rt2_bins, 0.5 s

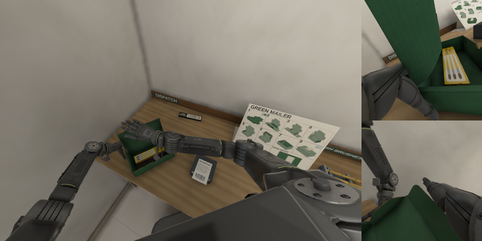R 506 92 241, 52 49 -70, 37 61 70, 25, tips 47 87 62, 22 121 82, 4 129 86, -15 119 85, -33 101 74. L 549 181 51, -13 -35 -93, -68 71 -17, 81, tips 12 10 103, 18 -89 104, 3 -89 105, -11 -90 102, -24 -88 86. Base. Head -16 49. Camera 130 -21 732, 63 -18 -75, -28 -96 0

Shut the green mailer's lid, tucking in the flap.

0 111 124 97 131 120 129 174 128 128 128 128 129 127 128 128 128 128 129 127 127 129 127 127 127 128 128 128 128 0 128 128 128 128 128 128 128 128 128 128 128 128 128 128 128 128 128 128 128 128
